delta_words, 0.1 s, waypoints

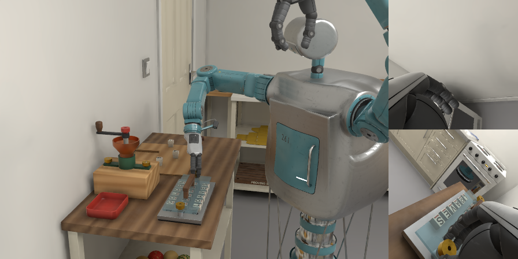R 11 562 1281, 0 100 1, -3 1 -100, 18, tips 15 30 124, 23 64 125, 5 62 125. L 194 65 778, 0 100 0, 88 0 47, 45, tips 15 -17 124, 21 -77 125, 4 -77 125. Base. Camera 1471, 0 30 95, 100 -1 0

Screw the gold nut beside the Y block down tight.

R right 1 away 1 cw 5 close 14t504527489i499485495m500487494 L away 1 tipaway 0 open 1t500500500i500499500m500500500 B500500500
